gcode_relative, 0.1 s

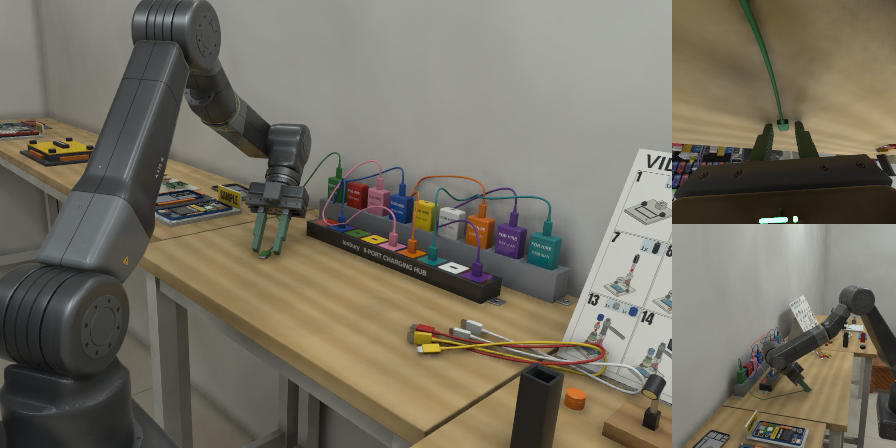R 482 168 19, -53 -36 -77, 57 -82 0, 30. Base. Camera -130 -672 385, 65 70 -29, 74 -67 4

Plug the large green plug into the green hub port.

G91 G1 X-0.1 Y-0.1 Z-0.8
